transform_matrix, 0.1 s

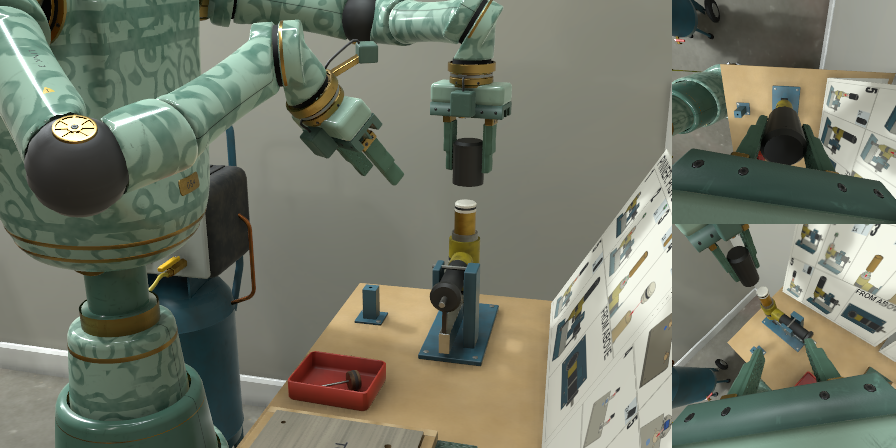R 449 -50 1082, 42 50 -75, 78 -63 1, 56. L 540 155 1045, -1 0 -100, 98 -19 -1, 46. Base. Camera 701 -1023 1337, -29 91 -31, 96 29 -3
right matrix: 0.468 0.777 0.422 0.449 0.591 -0.629 0.505 -0.050 0.657 0.013 -0.753 1.082; gripper: 0.056
left matrix: 0.193 0.981 -0.006 0.540 0.981 -0.193 0.001 0.155 0.000 -0.007 -1.000 1.045; gripper: 0.046
base: 0.000 0.000 0.000

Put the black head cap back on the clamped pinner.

right matrix: 0.470 0.783 0.408 0.438 0.603 -0.622 0.498 -0.073 0.644 0.012 -0.765 1.086
left matrix: 0.089 0.996 -0.007 0.541 0.996 -0.089 0.000 0.127 0.000 -0.007 -1.000 1.030; gripper: 0.036
